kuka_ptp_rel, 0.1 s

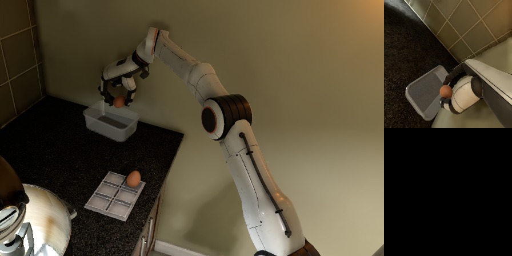R joints 47 53 40 7 73 -87, 672 -528 1034, -2 -15 -99, 99 14 -4, 37, tips 21 37 176, 34 95 178, 9 95 177, -15 61 79, -31 59 72. Torso joints 516. Camera 282 359 1651, 8 -81 -59, -96 -23 17

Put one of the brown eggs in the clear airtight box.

PTP_REL {A1 -0.03, A2 -0.06, A3 0.55, A4 0.29, A5 -0.54, A6 -0.04}
GRIP(22.2)
